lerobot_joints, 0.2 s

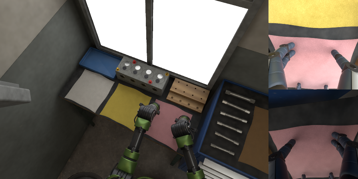R joints -30 6 93 -28 -70 -135, 519 -24 20, 0 0 -100, -98 22 0, 99, tips 0 -59 146, 12 58 147, -12 57 147. L joints -7 4 96 7 -61 169, 556 153 20, 0 0 -100, 96 -28 0, 100, tips 0 59 146, 12 -58 147, -12 -58 147. Torso joints 648. Base. Camera 155 71 1247, 40 18 -90, 26 -96 -7
{"right_j1.pos": -30.0, "right_j2.pos": 6.5, "right_j3.pos": 93.4, "right_j4.pos": -27.6, "right_j5.pos": -70.1, "right_j6.pos": -134.9, "right_grip.pos": 78, "right_thumb_x.pos": 0.0, "right_thumb_y.pos": -58.5, "right_thumb_z.pos": 145.9, "right_index_x.pos": 11.5, "right_index_y.pos": 57.7, "right_index_z.pos": 147.0, "right_middle_x.pos": -11.5, "right_middle_y.pos": 57.3, "right_middle_z.pos": 146.6, "left_j1.pos": -6.7, "left_j2.pos": 4.3, "left_j3.pos": 96.2, "left_j4.pos": 7.1, "left_j5.pos": -60.9, "left_j6.pos": 169.3, "left_grip.pos": 79, "left_thumb_x.pos": 0.0, "left_thumb_y.pos": 59.1, "left_thumb_z.pos": 145.5, "left_index_x.pos": 11.5, "left_index_y.pos": -57.7, "left_index_z.pos": 146.7, "left_middle_x.pos": -11.5, "left_middle_y.pos": -57.6, "left_middle_z.pos": 146.5, "t1.pos": 648.3, "forward.pos": 0.0, "left.pos": 0.0, "turn_left.pos": 0.0}

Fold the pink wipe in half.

{"right_j1.pos": -30.1, "right_j2.pos": 6.5, "right_j3.pos": 93.1, "right_j4.pos": -27.6, "right_j5.pos": -69.9, "right_j6.pos": -134.8, "right_grip.pos": 79, "right_thumb_x.pos": 0.0, "right_thumb_y.pos": -59.2, "right_thumb_z.pos": 146.0, "right_index_x.pos": 11.5, "right_index_y.pos": 58.1, "right_index_z.pos": 147.0, "right_middle_x.pos": -11.5, "right_middle_y.pos": 57.6, "right_middle_z.pos": 146.7, "left_j1.pos": -6.8, "left_j2.pos": 4.2, "left_j3.pos": 95.6, "left_j4.pos": 7.1, "left_j5.pos": -60.3, "left_j6.pos": 169.2, "left_grip.pos": 79, "left_thumb_x.pos": 0.0, "left_thumb_y.pos": 58.8, "left_thumb_z.pos": 145.3, "left_index_x.pos": 11.5, "left_index_y.pos": -57.8, "left_index_z.pos": 146.6, "left_middle_x.pos": -11.5, "left_middle_y.pos": -58.1, "left_middle_z.pos": 146.4, "t1.pos": 648.3, "forward.pos": 0.1, "left.pos": 0.1, "turn_left.pos": 0.0}
